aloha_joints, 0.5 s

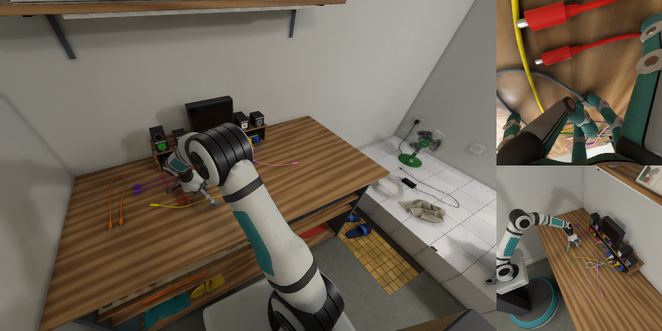R joints -19 40 93 -28 43 88, 665 121 12, 22 -26 -94, 61 -71 34, 33, tips 0 28 100, 111 -36 130, 14 18 147, -14 18 147, -110 -35 130. Torso joints 583. Base. Camera 19 154 735, 67 -30 -68, -41 -91 0
[-0.326, 0.694, 1.626, -0.484, 0.749, 1.533, 0.21, 0.000, 0.028, 0.100, 0.111, -0.036, 0.130, 0.014, 0.018, 0.147, -0.014, 0.018, 0.147, -0.110, -0.035, 0.130, 0.583, 0.000, 0.000, 0.000]

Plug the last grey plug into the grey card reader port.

[-0.326, 0.694, 1.625, -0.484, 0.749, 1.533, 0.04, 0.000, 0.028, 0.099, 0.111, -0.036, 0.129, 0.000, 0.005, 0.147, 0.002, 0.002, 0.144, -0.111, -0.036, 0.130, 0.583, 0.000, 0.000, 0.000]
